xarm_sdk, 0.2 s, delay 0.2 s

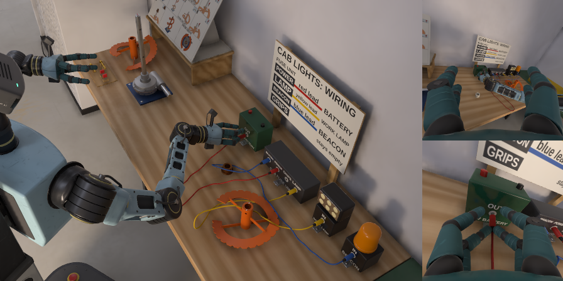R 699 -298 58, 76 -57 -31, -47 -81 35, 24, tips 19 -20 131, 19 20 131, -19 8 128, -19 -9 128. L 435 89 361, 53 -84 -7, -79 -53 31, 112, tips 19 66 131, 19 -66 131, -19 -66 131, -19 66 131. Base. Camera -326 -784 1180, 60 35 -72, 51 -86 1
right.set_servo_cartesian([698.7, -297.9, 57.8, 132.4, -62.2, 14.0])
right.set_gripper_position(181)
right.move_thumb(18.5, -19.9, 131.1)
right.move_index(18.6, 20.0, 130.9)
right.move_middle(-18.6, 8.2, 127.8)
right.move_ring(-18.6, -9.3, 128.2)
left.set_servo_cartesian([435.3, 89.5, 361.1, 102.7, -71.3, 20.4])
left.set_gripper_position(850)
left.move_thumb(18.6, 66.1, 131.0)
left.move_index(18.6, -66.1, 131.0)
left.move_middle(-18.6, -66.1, 131.0)
left.move_ring(-18.6, 66.1, 131.0)
base.move(0.0, 0.0, 0.0)

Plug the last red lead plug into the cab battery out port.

right.set_servo_cartesian([707.9, -303.7, 58.8, 132.3, -62.2, 14.1])
right.set_gripper_position(179)
right.move_thumb(18.5, -20.3, 130.7)
right.move_index(18.6, 19.5, 131.0)
right.move_middle(-18.6, -7.4, 119.1)
right.move_ring(-18.6, 6.8, 119.5)
left.set_servo_cartesian([435.5, 89.5, 361.0, 102.8, -71.3, 20.3])
base.move(0.1, 0.0, 0.0)
